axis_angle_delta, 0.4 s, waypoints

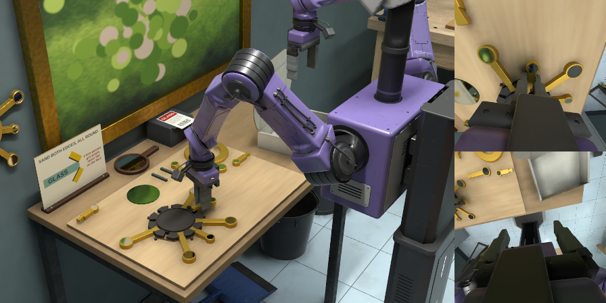R 350 -80 333, 0 0 -100, 0 -100 0, 94. L 417 292 45, 0 0 -100, -96 28 0, 15. Base. Camera -486 1319 1035, 53 -67 -52, -78 -62 -1

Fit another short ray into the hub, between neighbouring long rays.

right position: 0.0 0.0 0.0
left position: 0.0 0.0 -0.7; rotation: -0.14 0.48 -0.87 0.1; gripper: 0.0
base: 0.0 0.0 0.0
